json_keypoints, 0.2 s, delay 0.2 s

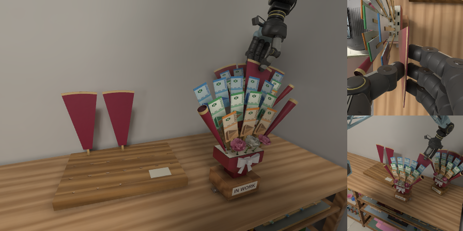R 683 -429 438, -10 37 -93, 97 -15 -17, 0, tips 0 -11 175, 30 8 178, 0 8 178, -30 9 177. Base. Camera 188 232 490, 82 -47 -33, -49 -87 3
{"arm": {"points": [694.9, -472.8, 549.1, 673.0, -427.3, 439.8, 692.5, -430.4, 436.4], "thumb": [0.0, -11.0, 175.2], "index": [30.3, 8.5, 177.6], "middle": [0.0, 8.3, 177.8], "ring": [-30.3, 8.6, 177.1]}, "base": [0.0, 0.0, 0.000]}

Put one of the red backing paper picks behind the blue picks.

{"arm": {"points": [693.0, -469.5, 539.0, 671.3, -424.1, 429.6, 690.8, -427.2, 426.3], "thumb": [0.0, 2.4, 168.5], "index": [30.3, 2.6, 175.3], "middle": [0.0, -0.5, 174.0], "ring": [-30.3, 2.6, 174.5]}}
